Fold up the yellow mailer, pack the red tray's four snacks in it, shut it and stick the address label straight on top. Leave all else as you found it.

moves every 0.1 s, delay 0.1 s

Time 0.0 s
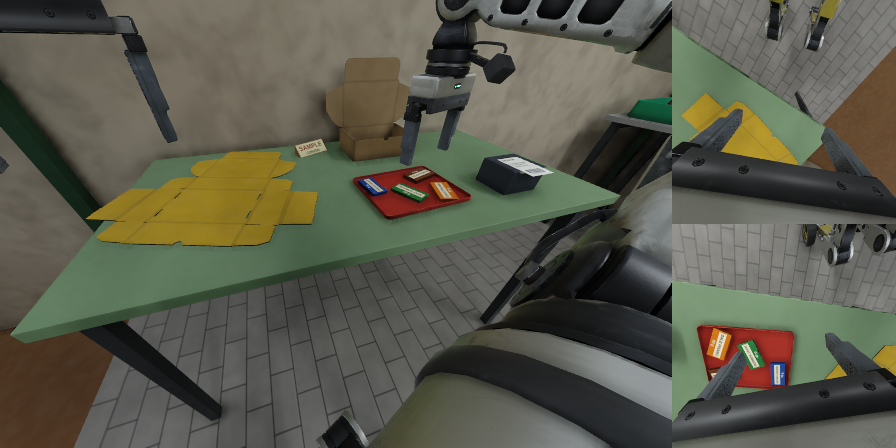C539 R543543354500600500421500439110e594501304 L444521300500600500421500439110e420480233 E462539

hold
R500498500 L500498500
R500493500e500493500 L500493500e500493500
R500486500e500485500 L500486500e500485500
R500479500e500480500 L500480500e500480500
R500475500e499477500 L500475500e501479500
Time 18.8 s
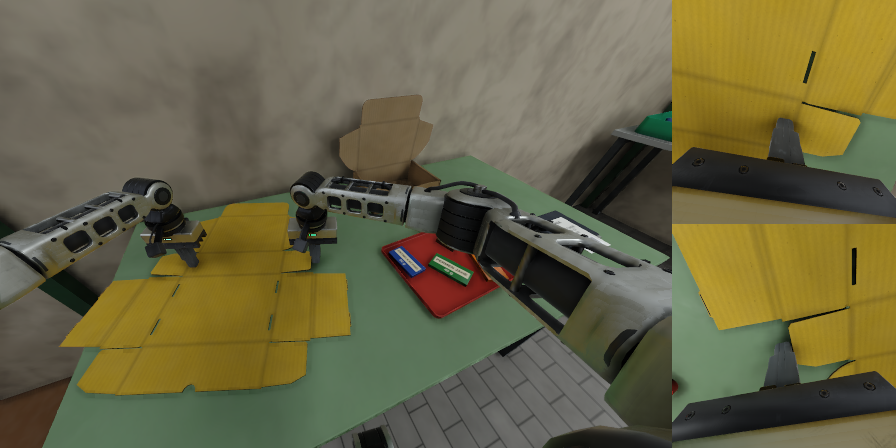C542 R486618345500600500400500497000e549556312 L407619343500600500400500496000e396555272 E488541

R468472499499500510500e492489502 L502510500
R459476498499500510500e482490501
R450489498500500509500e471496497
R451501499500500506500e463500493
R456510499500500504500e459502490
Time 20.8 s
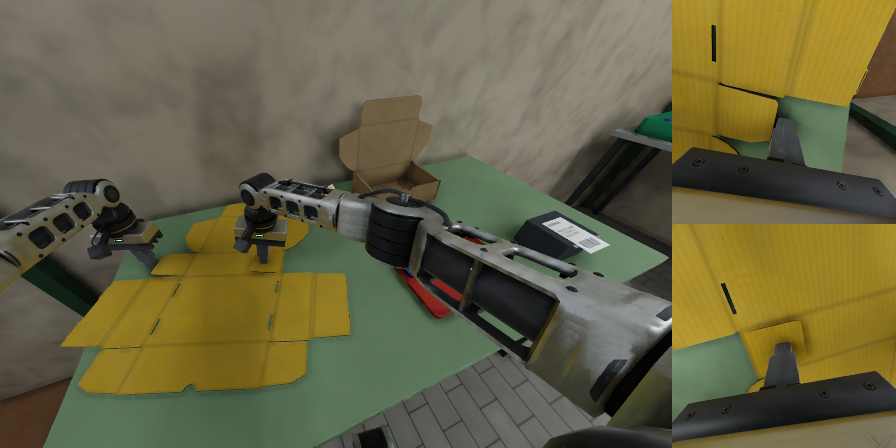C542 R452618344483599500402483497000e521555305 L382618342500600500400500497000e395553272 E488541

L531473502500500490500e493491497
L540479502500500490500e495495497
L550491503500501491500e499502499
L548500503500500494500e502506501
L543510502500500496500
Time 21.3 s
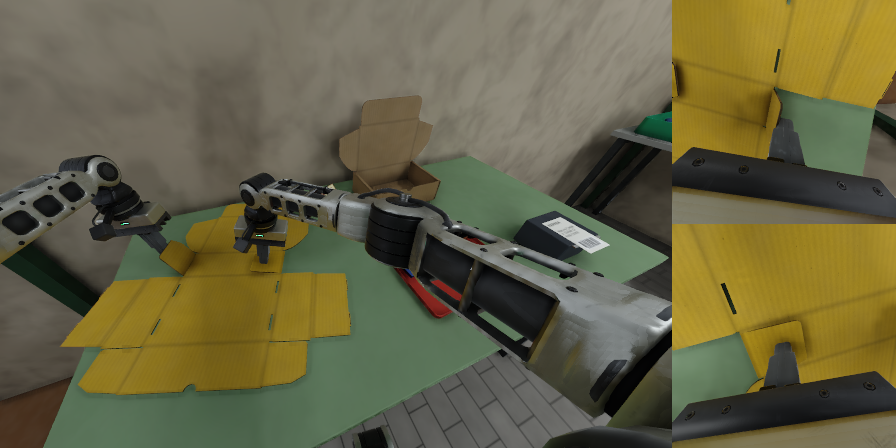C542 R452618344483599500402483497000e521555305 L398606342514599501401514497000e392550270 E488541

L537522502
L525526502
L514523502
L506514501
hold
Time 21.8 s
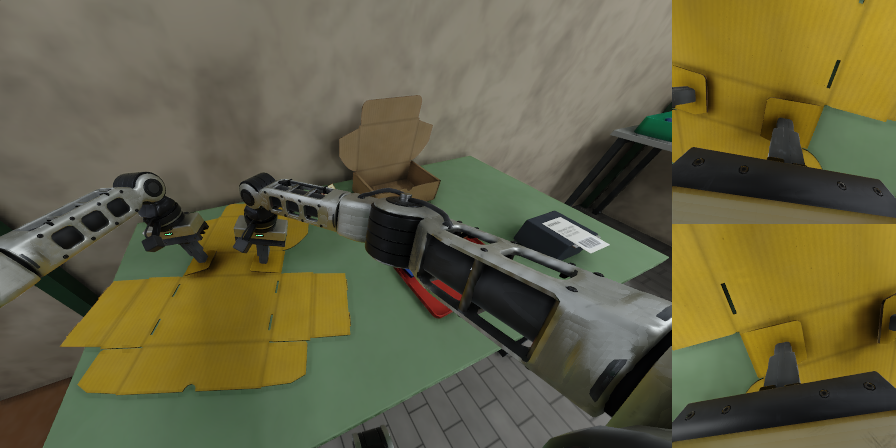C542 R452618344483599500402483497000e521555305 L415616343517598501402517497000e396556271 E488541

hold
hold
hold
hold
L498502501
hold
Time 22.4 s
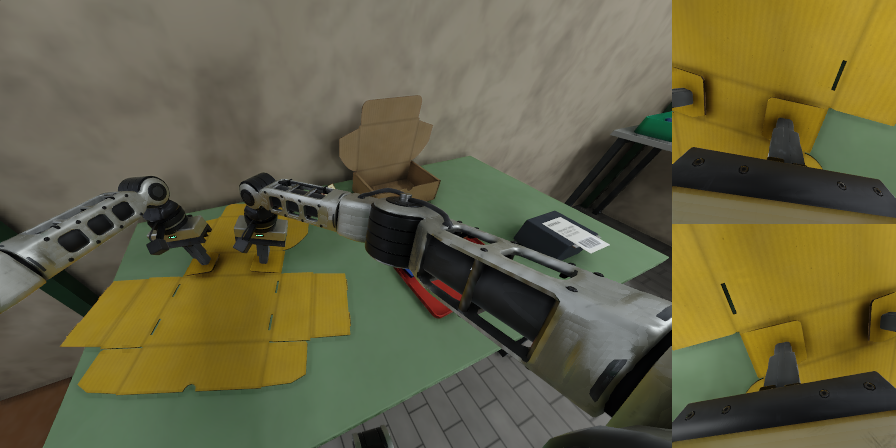C542 R452618344483599500402483497000e521555305 L415617343517598501402517497000e396557271 E488541

L499502501
hold
hold
R502496500 L497492501
R504484500 L495482500
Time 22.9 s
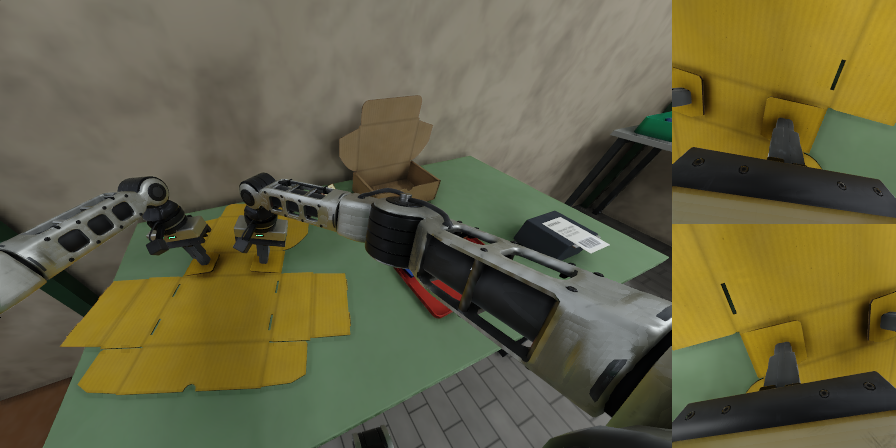C542 R452618344483599500402483497000e521555305 L415617343517598501402517497000e396557272 E488541

R505473500 L495477499
R506470498500500499500 L494476498500500501500
R515467494500500497500e519483512 L486470494499500503500
R525464488500500495500 L477465486499500504500
R531475476500500495500 L473475473500500505500e474486474
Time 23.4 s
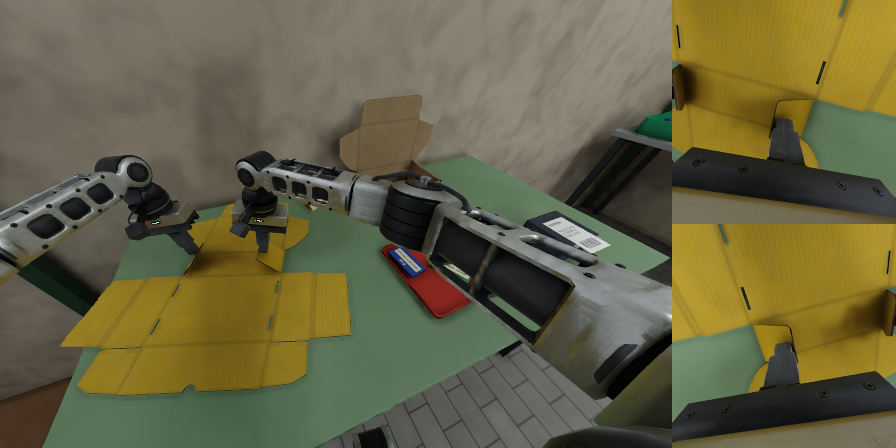C542 R456604343485599500401485497000e529549309 L411604341515599500401515497000e393551270 E488541

R530490464500500495500 L473491461500500505500
R529504457500500495500 L475504455499500504500
R526511455 L478511454
R525514454499500497500 L480514453500500502500
R525514454499500496500 L481513453500500503500
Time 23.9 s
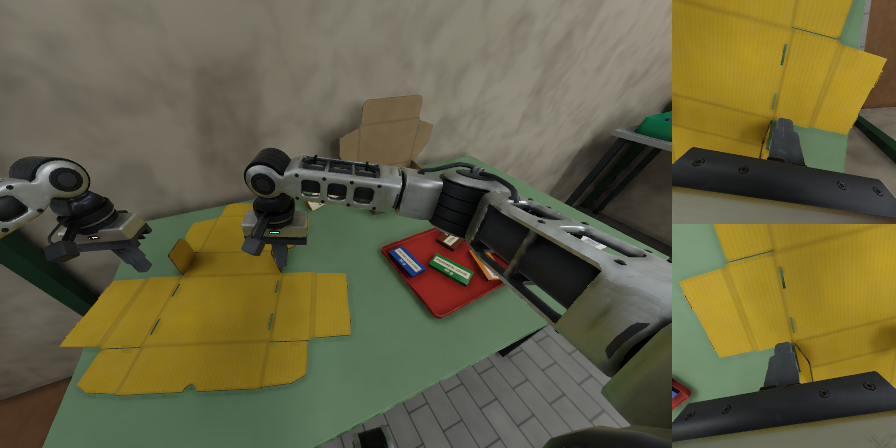C542 R472599324492600501400492497000e547550313 L397600321508600500400508497000e378548250 E488541

R524514453499500497500e518509498 L481513453
R524514454500500497500 L481513454499500502500
R524514455500500497500 L481513454499500503500
R522513457499500497500 L481513456
R519511463 L484511462500500502500
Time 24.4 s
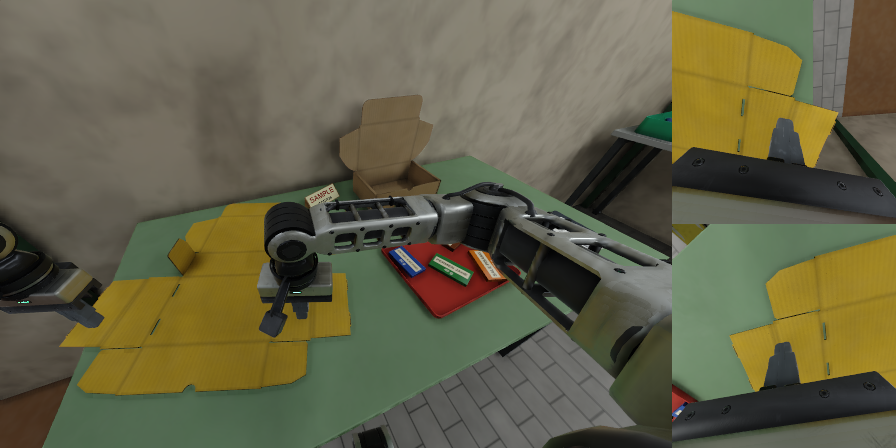C542 R485606299498600501400498497000e557556312 L386607295502600500400502496000e371543225 E488541

R515509472499500498500 L488508471
R509505485 L494504485
L498502496499500500500
R500501500500500500500
hold
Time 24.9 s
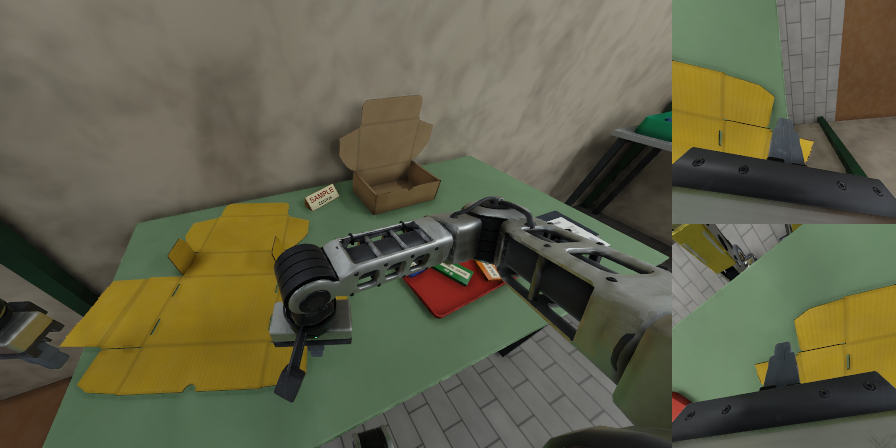C542 R491610286500600500400500497000e559560310 L381610283500600500400500497000e370538213 E488541

hold
hold
L500500500
hold
L501499499
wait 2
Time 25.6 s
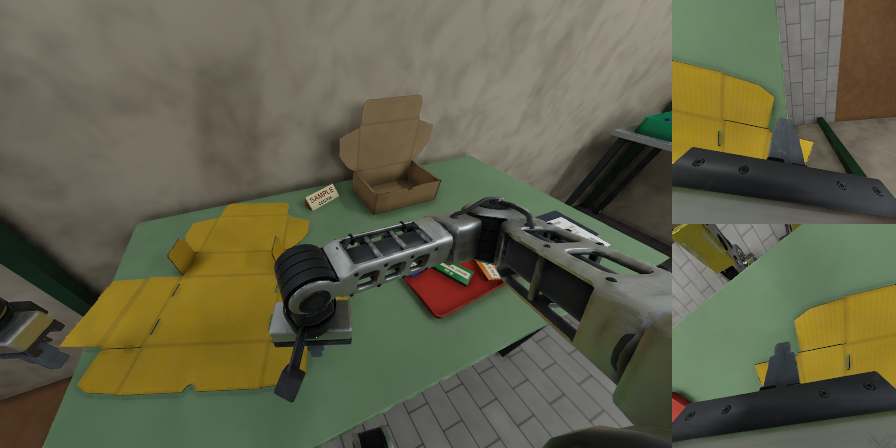C542 R491610286500600500400500497000e559560310 L381610283500600500400500496000e370538213 E488541

hold
R498513499 L501514500
R497526498 L503526500
R497525498 L504525500
R496516499 L505516500
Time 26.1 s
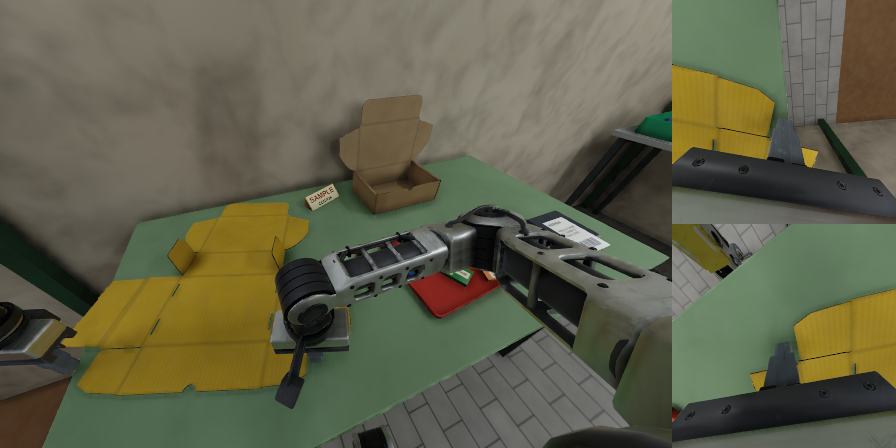C542 R490617286500600500400500497000e558563309 L382617282501600499400501496000e370540215 E488541

R493508500e493501500 L507508500
R491501500 L509501501
R492495500 L507495501500501500500
R494486500 L505486500
R491476499 L509477501
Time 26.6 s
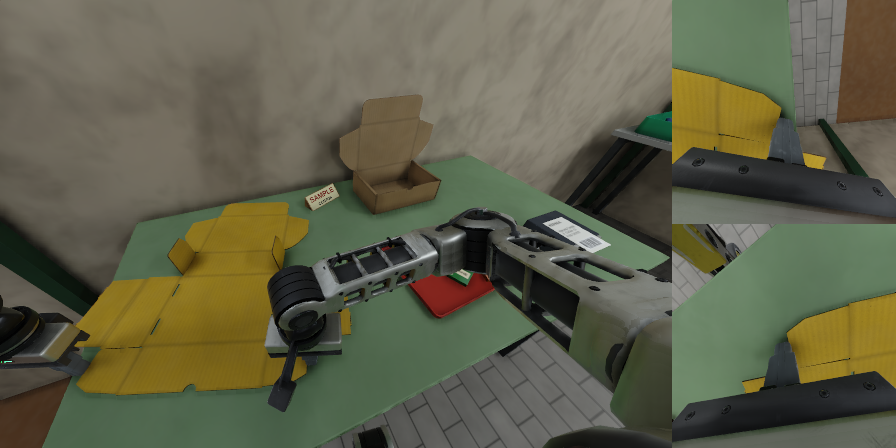C542 R488618286502600500400502497000e556564309 L384618282499600500400499497000e370541216 E488541

R489473499 L512474501
R496484500 L508481501
R507498500 L506491500
R514509500 L521499501
R514516501 L541506502
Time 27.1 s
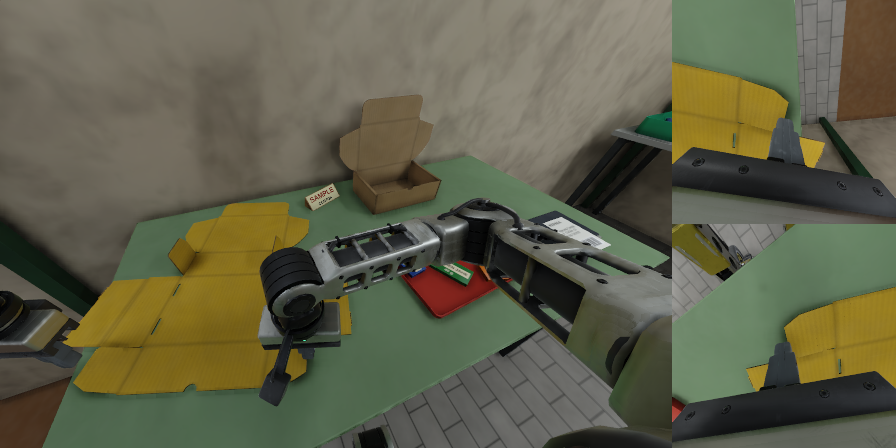C542 R488611286501600500400501497000e555560310 L388609283500600500400500497000e370539214 E488541

R508519501 L549516502e501514521
R500517500 L546524502e502516524
R493509500 L530523501
R487498499 L513518500
R482484499500500504500 L504511500
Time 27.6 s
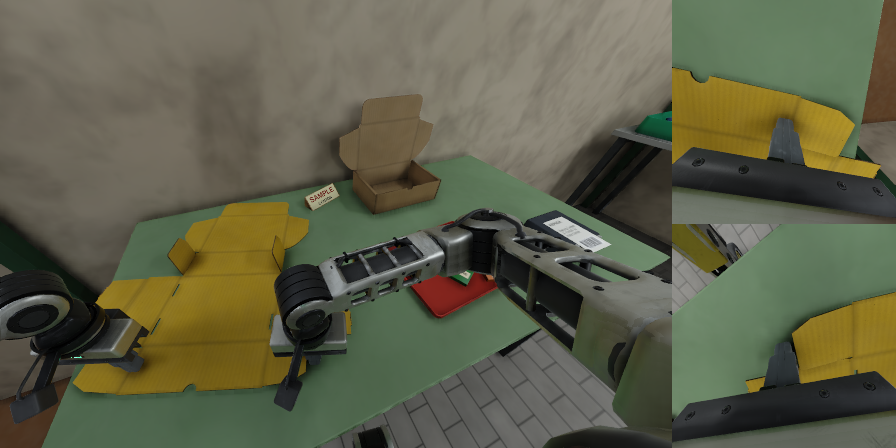C542 R489619286500600500400500497000e558564309 L409619283500600500400500497000e371546224 E488541

R479474499500500508500e492490504 L501509500
R468472499500500511500e487490504
R459477499499500511500e479494502
R450489499499501510500
R451499499500501506500
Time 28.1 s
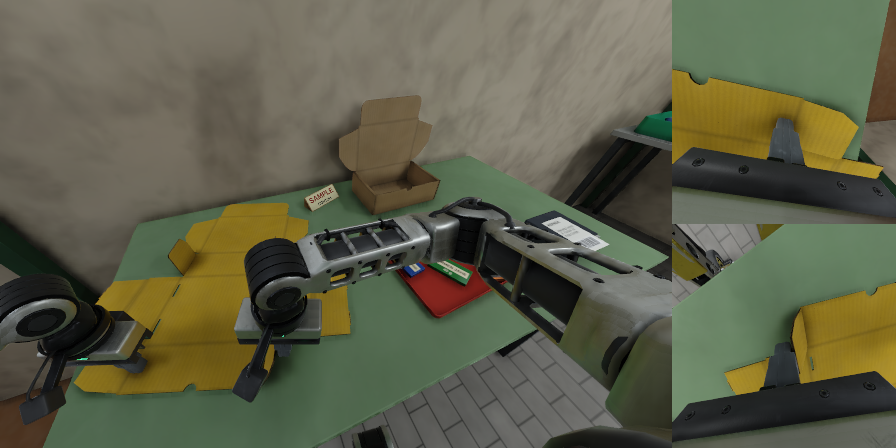C542 R474607286487599499401487497000e551560311 L409619284499600500400499497000e371547225 E488541

R456509499
R462520499 L500507500
R474525500 L499498500
R486523500 L494486500
R495518500500500501500 L476476500
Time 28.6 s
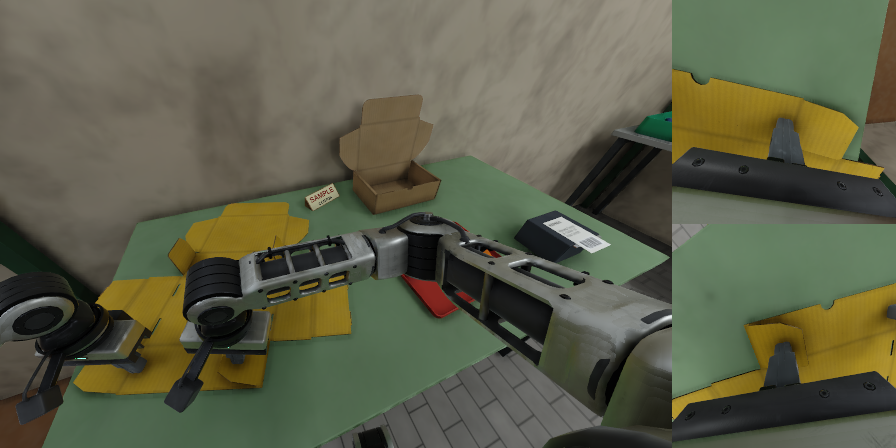C542 R455615285484599500401484497000e534564306 L409618283500600499400500497000e371546225 E488541

R499512500 L459475498
R500508500 L449486498
L448499499
L457511499
L470519499
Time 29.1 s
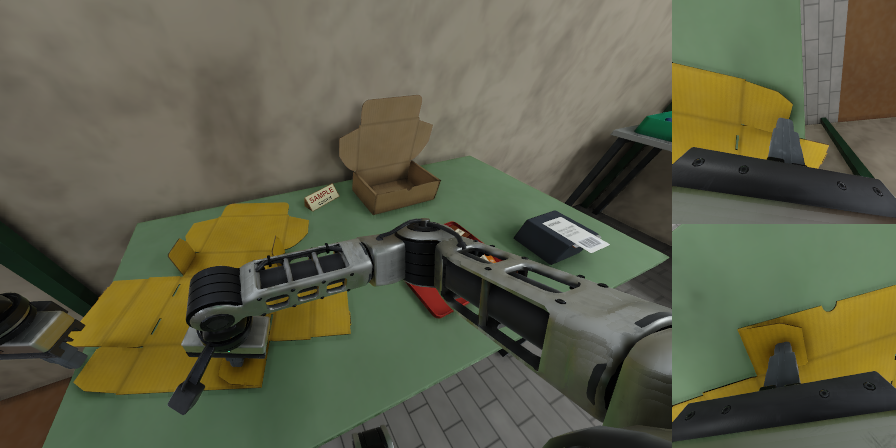C542 R454617285483598500402483498000e533566305 L386611283500600500400500497000e370539215 E488541

L485521499
L498517500
L508509501
L515500501500500499500
L519486501500500496500
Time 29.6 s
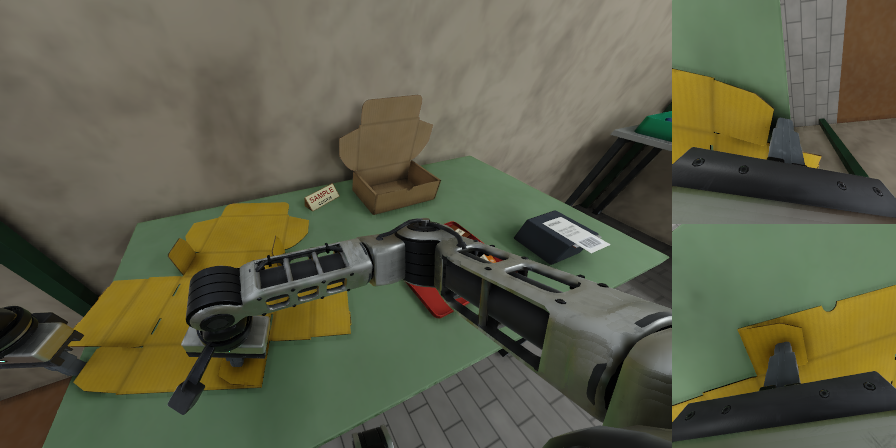C542 R454617285483598500402483498000e533566305 L383619283500600500400500497000e370540216 E488541

L521474502500500493500
L531473502500500490500
L540478502501500489500
L550489503501501490500
L547498503500500494500
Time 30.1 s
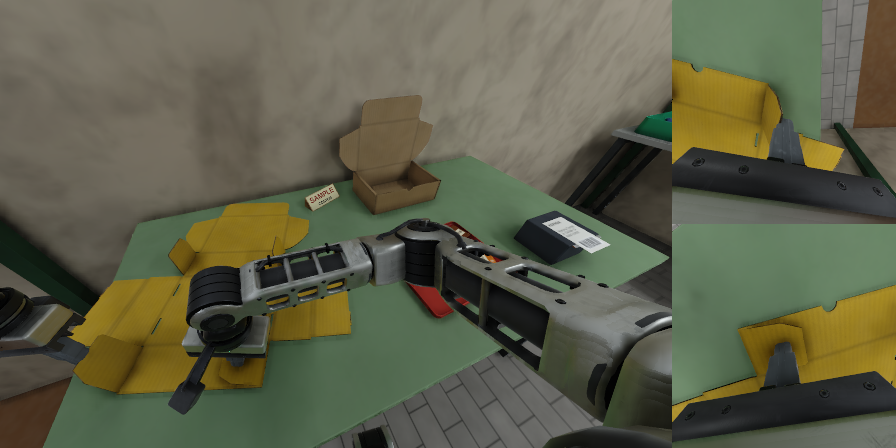C542 R454617285483598500402483498000e533566305 L397606283513599500401513497000e370538215 E488541

L542510502
L537522502500500498500
L525526501
L514523501
L506513500
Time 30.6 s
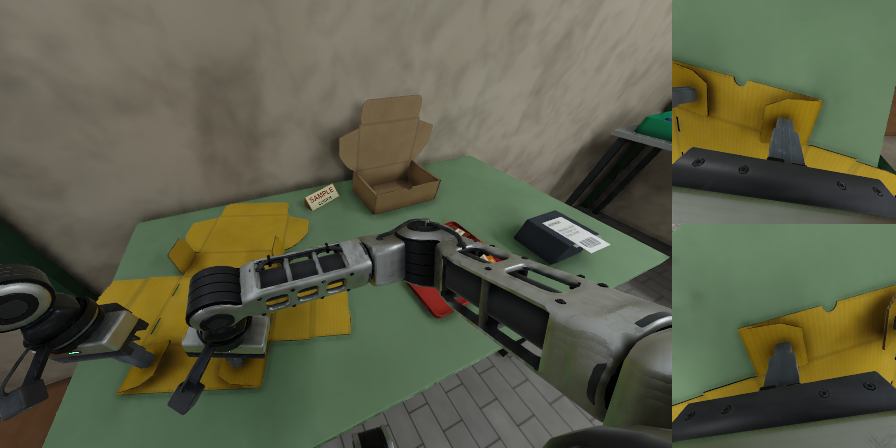C542 R454617285483598500402483498000e533566305 L417614284518598500402518497000e370545222 E488541

hold
L499501500
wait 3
L499501501
L498501501
hold
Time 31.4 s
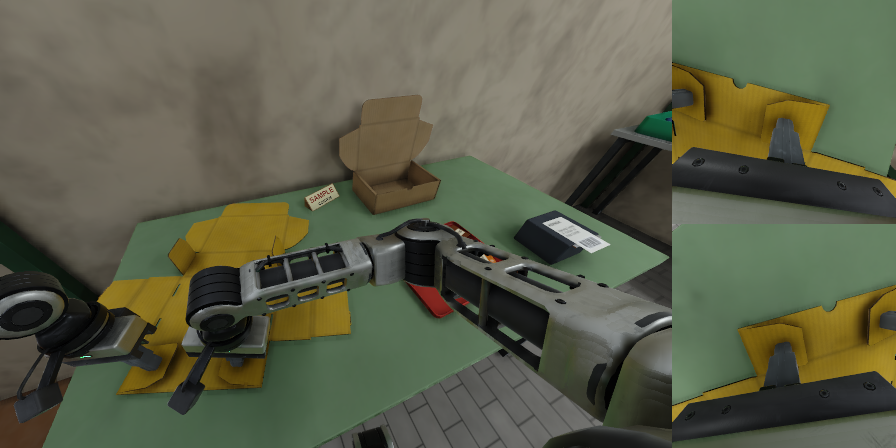C542 R454617285483598500402483498000e533566305 L417617284518598500402518497000e371547223 E488541

L499501501
hold
hold
R504487500e501490505 L495485501500500501500
R509466500500500498500 L491468502
R515456499500500496500 L486462505500500503500
